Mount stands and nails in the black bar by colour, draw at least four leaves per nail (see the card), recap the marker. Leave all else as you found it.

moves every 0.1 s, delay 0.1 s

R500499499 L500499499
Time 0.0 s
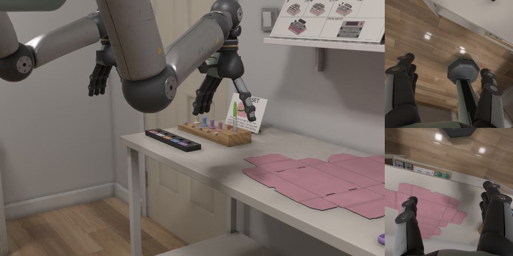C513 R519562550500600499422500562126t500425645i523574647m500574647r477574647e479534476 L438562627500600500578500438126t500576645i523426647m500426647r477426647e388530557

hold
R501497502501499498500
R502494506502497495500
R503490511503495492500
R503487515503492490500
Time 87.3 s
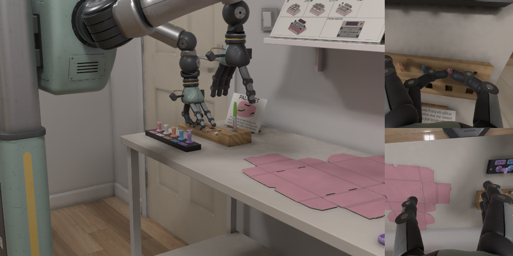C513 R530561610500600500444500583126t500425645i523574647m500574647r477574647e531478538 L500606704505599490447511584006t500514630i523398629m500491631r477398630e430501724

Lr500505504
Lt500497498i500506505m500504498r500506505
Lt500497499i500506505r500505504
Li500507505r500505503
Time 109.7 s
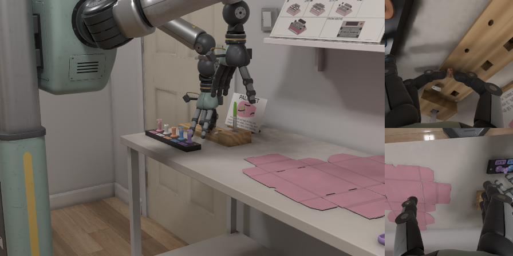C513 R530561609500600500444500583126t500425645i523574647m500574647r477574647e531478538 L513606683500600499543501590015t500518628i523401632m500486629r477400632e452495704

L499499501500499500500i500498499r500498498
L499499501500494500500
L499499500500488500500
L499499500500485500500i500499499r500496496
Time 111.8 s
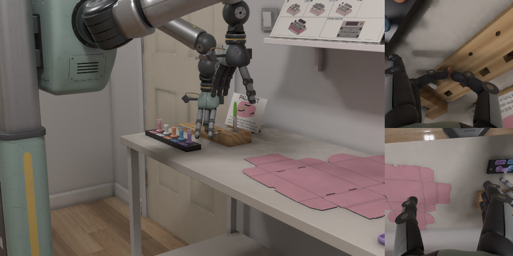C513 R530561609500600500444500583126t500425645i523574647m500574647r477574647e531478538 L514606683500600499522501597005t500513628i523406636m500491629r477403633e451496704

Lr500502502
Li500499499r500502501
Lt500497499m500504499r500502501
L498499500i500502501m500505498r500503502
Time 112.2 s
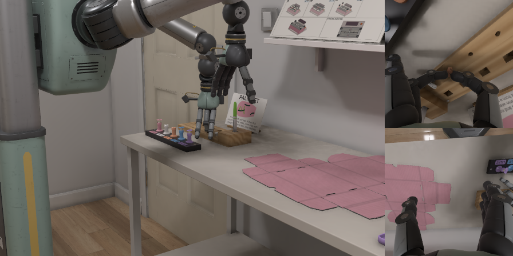C513 R530561609500600500444500583126t500425645i523574647m500574647r477574647e531478538 L514606683500600499522501597004t500513628i523407637m500491630r477409638e451496704

L498497500t500496498i500505503r500506503
L499493500t500495498i500507504m500506497r500506504
L499489500i500507504r500506503
L499480500i500507504r500505503
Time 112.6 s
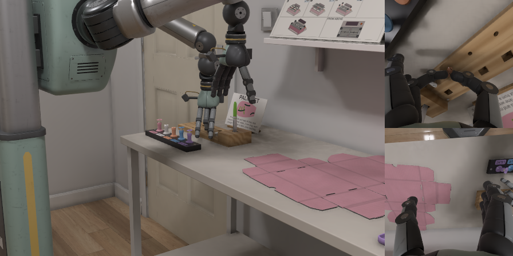C513 R530561610499600500444500583126t500425645i523574647m500574647r477574647e531478538 L513604683500600499522501597004t500512629i523412640m500491630r477415642e451496704

L498473500500498500500i500507504
L492471498500494500500i500506503m500507496r500503501
L485475495500490500500
L478484493500486500500
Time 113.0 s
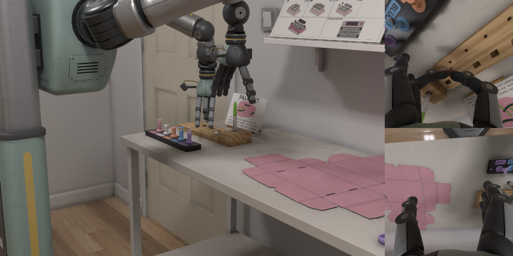C513 R530561609499600500444500583126t500425645i523574647m500574647r477574647e531478538 L512595683500600499519501598004t500512629i523419644m500491630r477419644e449490706

L476494492500483501500i500502501r500502501
L475500491499481501500
L475501491499481500500e489502511
L475500491500482500500
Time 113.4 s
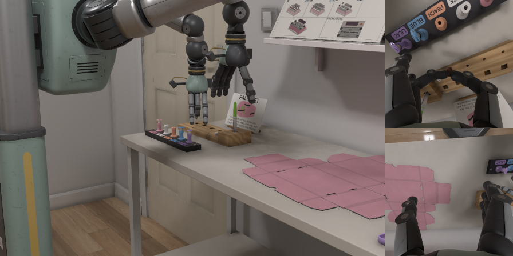C513 R530561610499600500444500583126t500425645i523574647m500574647r477574647e531478538 L502591679500600499490501600004t500512629i523422645m500491630r477422645e443489712

L475499491500482501500
L475500490499482501500
L475499490499482501500
L475499491500482501500
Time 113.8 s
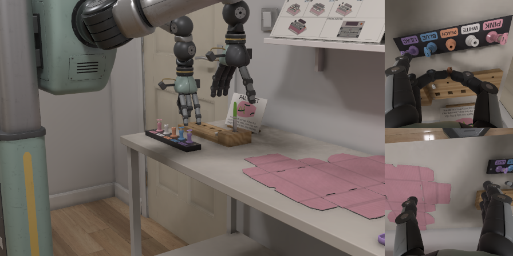C513 R530561609499600500444500583126t500425645i523574647m500574647r477574647e531478538 L491591675499600499464501593004t500512629i523422645m500491630r477422645e438490716

L477501492500484501500
L483507495500489500500
L492512497500495500500
L497509499
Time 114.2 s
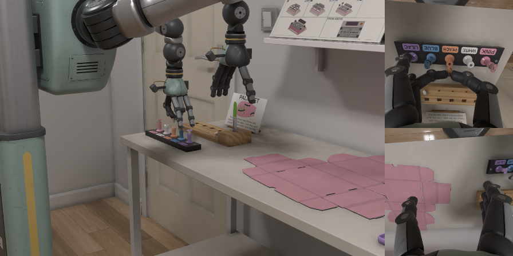C513 R530561610500600500444500583126t500425645i523574647m500574647r477574647e531478538 L483593673499600499446501584004t500512629i523422645m500491630r477422645e434492719

L499503500500499500500
hold
hold
L499501500
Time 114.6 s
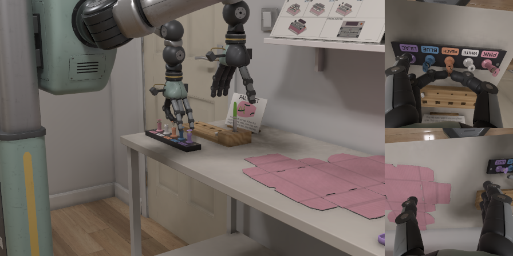C513 R530561610500600500444500583126t500425645i523574647m500574647r477574647e531478538 L483595673499600499445500584004t500512629i523422645m500491630r477422645e435494720

L499503501500500501500
L499504501
L499504500
L499503500
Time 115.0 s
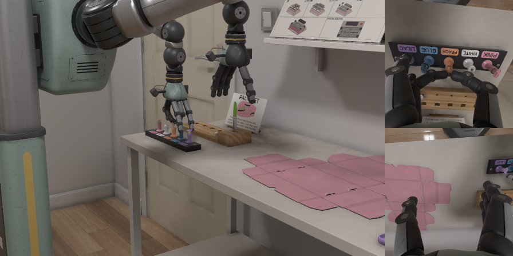C513 R530561610500600500444500583126t500425645i523574647m500574647r477574647e531478538 L483596673498600498445500583004t500512629i523422645m500491630r477422645e435494719

hold
hold
hold
L499503500t500492495i500496498m500514492r500496498
L499508500t500486490m500522484r500495498
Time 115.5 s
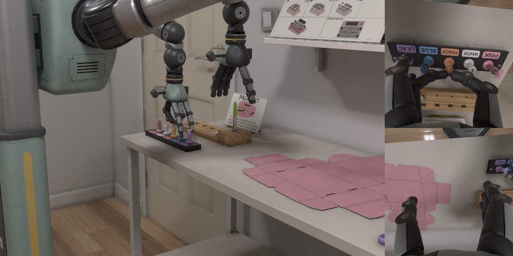C513 R530561610500600500444500583126t500425645i523574647m500574647r477574647e531478538 L483597673498600499445500584004t500512629i523422645m500491630r477422645e435495719

L499510500t500483487i500498499m500526479r500498499
L498513500t500483488i500501500r500501500e503505499
L498512500i500502501
Li500502501m500527481r500502501
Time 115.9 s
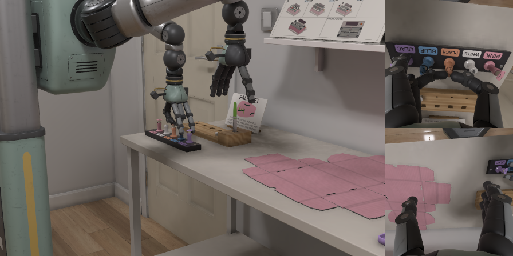C513 R530561609500600500444500583126t500425645i523574647m500574647r477574647e531478538 L483598673498600499445500583005t500512627i523420644m500490629r477420644e436495719

L498507500
L498502501
L498499501
L498496500
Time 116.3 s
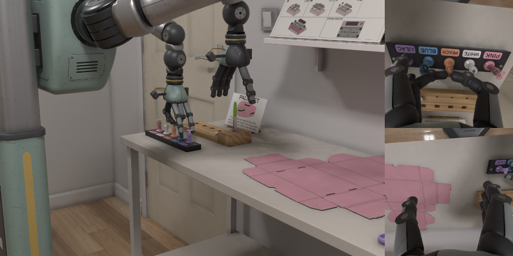C513 R530561610499600500444500583126t500425645i523574647m500574647r477574647e531478538 L483598673498600498445500584004t500512628i523421645m500491629r477421645e436495719

L498496500
hold
Li500501500m500527478r500501500
hold
Lt500486490m500521484
Lt500495497i500499500m500508495r500499500
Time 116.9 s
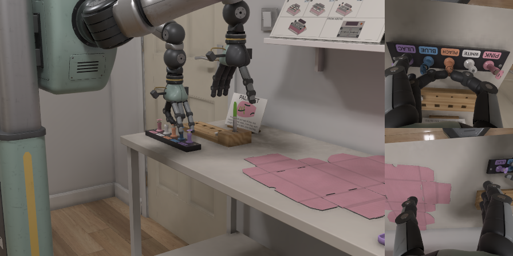C513 R530561610500600500444500583126t500425645i523574647m500574647r477574647e531478538 L483598673498600499445500583003t500512629i523423645m500491631r477422645e436495719

Lt500501500m500500501
L498499500m500499500
L498500500t500502500
L499501500t500502500m500498500
Lt500504500m500496500
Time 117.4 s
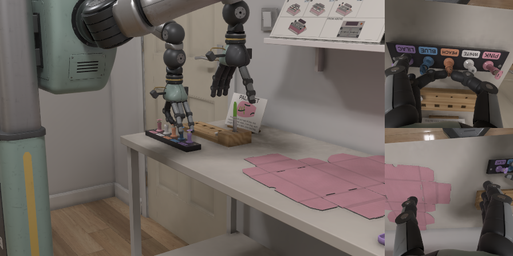C513 R530561610500600500444500583126t500425645i523574647m500574647r477574647e531478538 L483598673498600499445500583005t500513629i523421645m500490631r477421645e436495719

Lt500506500i500492496m500492500r500492496
L499500500t500506499i500486492m500491499r500486492
Li500483489m500495499r500483489
Lt500502500i500487491m500498500r500485489
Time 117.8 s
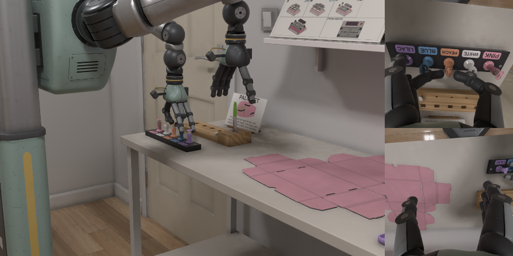C513 R530561610500600500444500583126t500425645i523574647m500574647r477574647e531478538 L483598673498600499445500583018t500518629i523412640m500482631r477412640e436495719

L499498500t500501500i500489492r500489492
L500489500t500502500i500493494m500498500r500493495
L502481500500502500500t500502500
L510484500500510499500i500499499m500499500r500499499
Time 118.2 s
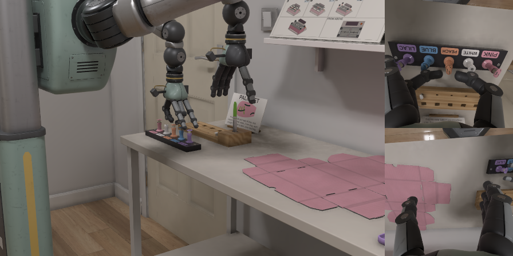C513 R530561610500600500444500583126t500425645i523574647m500574647r477574647e531478538 L483596673498600499445500584021t500520629i523399630m500481631r477399630e435494719

L519493500500517499500i500496496
L526498500500521500500i500496496r500498498
L529500501500523500500i500496496
L529501500500523499500i500498498e519494481
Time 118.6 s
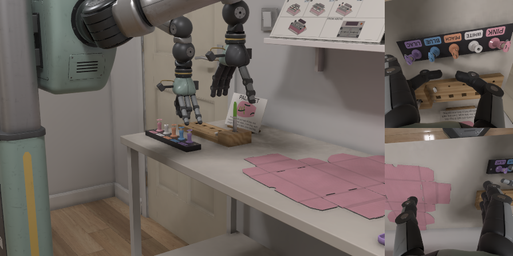C513 R530561610500600500444500583126t500425645i523574647m500574647r477574647e531478538 L491592673498600499465500594024t500521629i523400632m500480631r477399631e439491716

L528500500500523499500e518495481
L528500501500523499500e518498481
L529500501500523499500
L528501501500523499500i500498498
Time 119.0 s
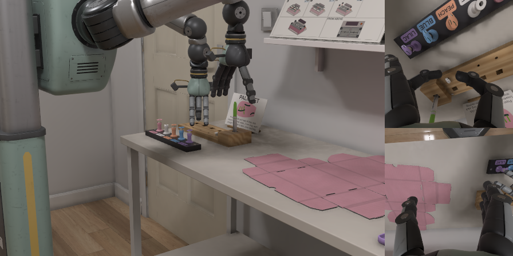C513 R530561609500600500444500583126t500425645i523574647m500574647r477574647e531478538 L506593673498600499503501600024t500521629i523402633m500480631r477399631e447489708

L528502500500523498500
L526505501500522498500
L522509500500519499500i500495495
L512515500501511499500
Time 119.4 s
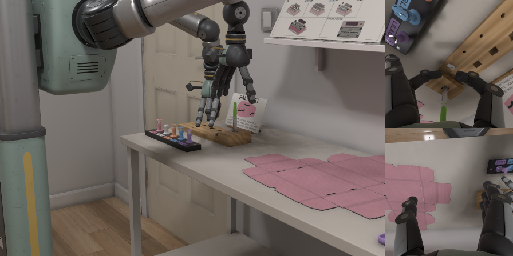C513 R530561609500600500444500583126t500425645i523574647m500574647r477574647e531478538 L517594673500600499533501594024t500521629i523403634m500480631r477399631e454489699

L503517500
L498511501
L498503501
hold
